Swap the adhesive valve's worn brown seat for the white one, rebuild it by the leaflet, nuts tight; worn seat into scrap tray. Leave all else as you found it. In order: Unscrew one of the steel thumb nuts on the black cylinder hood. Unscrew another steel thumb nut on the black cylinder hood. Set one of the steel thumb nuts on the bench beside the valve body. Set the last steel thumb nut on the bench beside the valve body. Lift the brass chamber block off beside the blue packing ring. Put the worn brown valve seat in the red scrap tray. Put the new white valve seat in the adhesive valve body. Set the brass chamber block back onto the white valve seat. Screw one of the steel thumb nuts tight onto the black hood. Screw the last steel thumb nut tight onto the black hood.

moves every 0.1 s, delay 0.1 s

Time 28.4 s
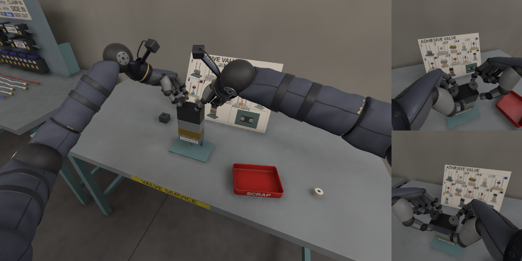C539 R503576378448582524540499591023t515523624i514577625m507544575r490540566l478539560e581546294 L488575384553582477460500408022t516478624i515424625m507457575r490460566l479462559e409578319 E516539

R506498510 L507499511i500506500
R511499508i500495500 L511499508i500505500
R509501504i500500499 L508500504i500501500
Ri500502500 Li500499500
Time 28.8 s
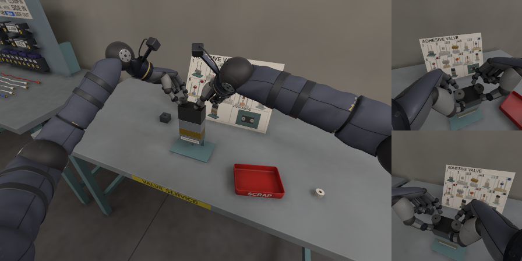C539 R504576382448582523540500592020t514522625i515570626m507544574r490540566l478539560e580546295 L489576389553582477460500409021t515479624i515429625m507457575r490460566l479462559e414577321 E516539

hold
R499499499
hold
R501499500 L500499499
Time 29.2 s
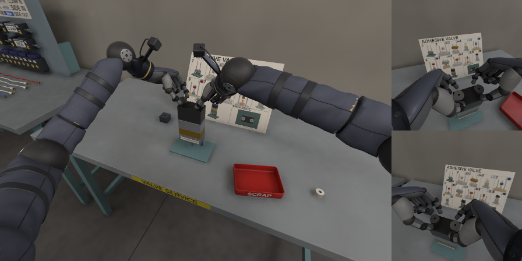C539 R505576382448582523540500592021t514522625i515572626m507544575r490540566l478539560e580546294 L489576389553582477460500408022t515479624i515428625m507457575r490460566l479462559e414577321 E516539

R499498499 L499499498
hold
L499500499
R501500499
